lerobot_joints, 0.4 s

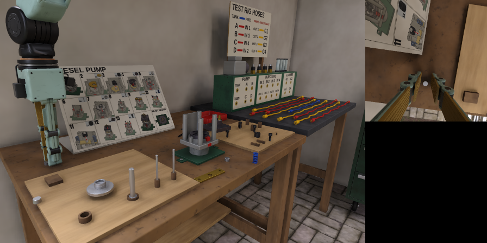R joints -20 47 89 0 44 108, 841 295 18, 0 0 -100, -100 -3 0, 29. Torso joints 50. Camera 141 435 283, 71 -65 -26, -68 -74 1
{"j1.pos": -19.9, "j2.pos": 46.6, "j3.pos": 89.3, "j4.pos": 0.2, "j5.pos": 44.2, "j6.pos": 108.1, "grip.pos": 16, "t1.pos": 49.9}

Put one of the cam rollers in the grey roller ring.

{"j1.pos": -19.9, "j2.pos": 46.6, "j3.pos": 89.2, "j4.pos": 0.2, "j5.pos": 44.2, "j6.pos": 108.1, "grip.pos": 8, "t1.pos": 49.9}
